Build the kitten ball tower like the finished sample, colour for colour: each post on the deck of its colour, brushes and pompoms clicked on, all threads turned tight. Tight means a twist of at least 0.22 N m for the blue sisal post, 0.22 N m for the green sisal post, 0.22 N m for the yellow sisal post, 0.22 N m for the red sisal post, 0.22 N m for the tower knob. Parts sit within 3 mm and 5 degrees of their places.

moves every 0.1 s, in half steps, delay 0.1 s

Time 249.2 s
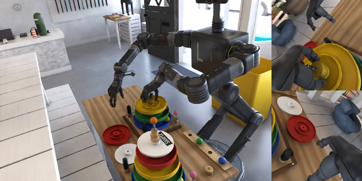C529 R450680545500600500452500412096t515489623i524605625m506605626r490540566l479539560e503606626 L503671526500600500599500510049t515485624i524422626m506421626r490460566l478461560e553619452

L504500499500490500500
hold
L502498500
Lt500499500i500502500m500502500
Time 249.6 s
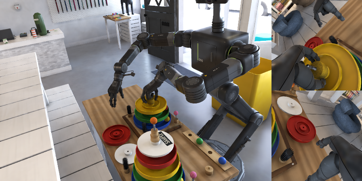C529 R450680545500600500452500412096t515489623i524605625m506605626r490540566l479539560e503606626 L503671525500600500597500523049t515485624i524422626m506421626r490460566l478461560e552621455

Lt500495500i500506500m500506500
L502498500500502500500
L504498499500504500500t500495500i500507500m500506500
L504498497500506500500t500501500i500507500m500501500
L502498500500514500500t500496499i500503499m500503499e502490489
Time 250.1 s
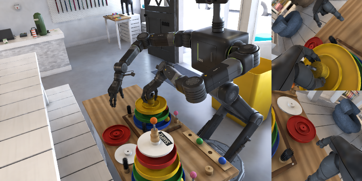C529 R450680545500600500452500412096t515489623i524605625m506605626r490540566l479539560e503606626 L503671526500600500598500521040t515482625i524428626m506427626r490460566l478461560e552620455

L504498499500528500500t500488498i499506498m500507498r500499498l501500498
L504498499500552500500t501480496i499509497m500509497r500500497
L504498499500578500500t501479496i499511498m500510497r500500497l501500497
L504496497500592500500i499512498m499511497r500500497e528472444
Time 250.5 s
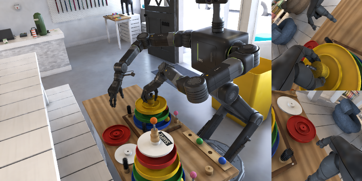C529 R450680545500600500452500412096t515489623i524605625m506605626r490540566l479539560e503606626 L503671526500600499600500494037t516481624i524429625m507428625r490460563l479461558e556618448

L504496497502596500500r500500497l501500498e522456453
L504498497502592500500r500500497l500500498
L504498497502584500500i498513497l500500498
L504496497500578500500r500499497l500500498
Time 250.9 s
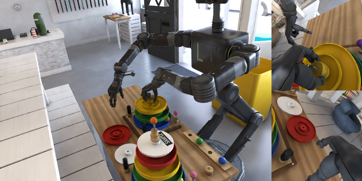C529 R450680545500600500452500412096t515489623i524605625m506605626r490540566l479539560e503606626 L503671526500600500576500435037t516480624i524428626m506428626r490460560l479461555e559610441

L502496498500574500500
L502496498500574500500t499480495r500499498l500499498
L502496498502576500500e485520527
L502496498500584500500
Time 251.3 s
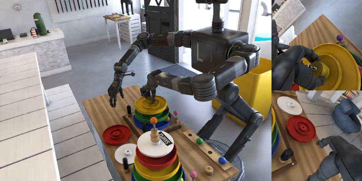C529 R450680545500600500452500412096t515489623i524605625m506605626r490540566l479539560e503606626 L503671526499600500533500406037t517480624i524428626m506428626r490459557l478460552e557613443

L502496498500596500500r500499499l500499499
L502496498500606498500
L502496498500610498500e452502602
L502496498500610500500t498481496r499499499l500499499
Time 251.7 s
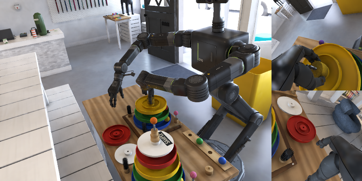C529 R450680545500600500452500412096t515489623i524605625m506605626r490540566l479539560e503606626 L503672526500600500466500406037t516480624i524428626m506428626r490458556l478459551e550617458

L502496498498604500500
L502496498498592500500
L502494500498570500500
L502494500498544500500
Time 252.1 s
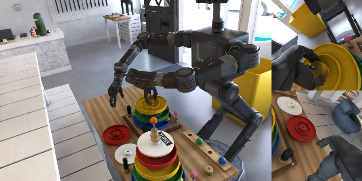C529 R450680545500600500452500412096t515489623i524605625m506605626r490540566l479539560e503606626 L503672525500600501415500448037t516480624i524428626m506428626r489457556l478458551e544615477

L502494500498522500500
hold
hold
L502496500500498500500t498484497i499510498m501508498
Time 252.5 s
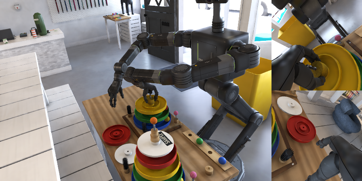C529 R450680545500600500452500412096t515489623i524605625m506605626r490540566l479539560e503606626 L503672525500600501408500460037t516480624i524428626m506428626r489457556l478458551e544614480

L502496500500494500500t499494499i500504499m500503499
L502496500498480500500t500501500i500499500m499500500e501494484
L502496500498462500500t500501500m499499500
L502496500500436500500t500501500i499498500m500499500
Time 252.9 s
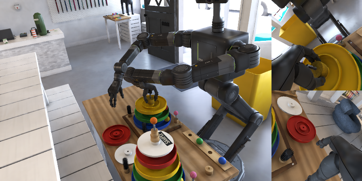C529 R450680545500600500452500412096t515489623i524605625m506605626r490540566l479539560e503606626 L503672525500600501411500455039t516481625i525427626m506427626r489457556l478458551e544614479

L502496498500414500500t500502500i500498500m500498500
L504496497500398500500t500505500i500494500m500495500r500500501l500500501e534508394
L504498499500390500500t500504500r500500503l501502503
L504498499502390500500t500501500i500497500r501503505l501502505
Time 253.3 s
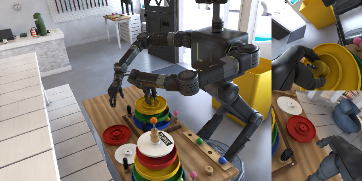C529 R450680545500600500452500412096t515489623i524605625m506605626r490540566l479539560e503606626 L503671525500600499456499410047t516485625i524422626m505423626r490458556l478458551e551616456

L504498499502392502500m501499500r500502506l500501503e540476418
L504496501502406502500t499499500i500501500m501500500r500501503l501502503e528450440
L502496502500420500500m501500500r500500502l501502503
L502498502500428500500m500500499r500500502l501501504
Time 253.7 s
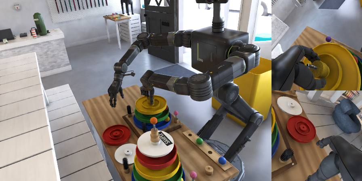C529 R450680545500600500452500412096t515489623i524605625m506605626r490540566l479539560e503606626 L503671525500600499525500403049t515485625i524421626m506421626r490460562l478461556e557608443

L502498500502430500500r500500502
L506498499502430500500r500500502e506494491
L504498499502432500500r500500502e509546492
L502498500500438502500
